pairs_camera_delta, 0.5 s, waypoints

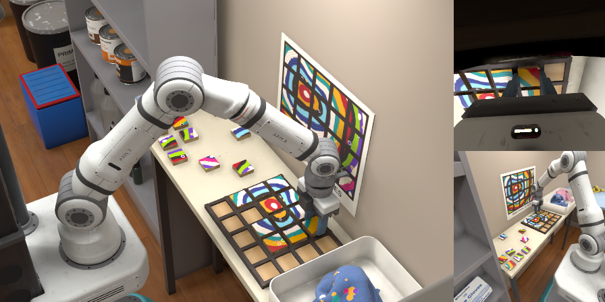R 217 178 1618, 1 74 68, 48 59 -65, 43. Camera 2057, 0 -74 -68

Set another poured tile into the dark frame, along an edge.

position x=+0 y=+3 z=+3 grip=+10
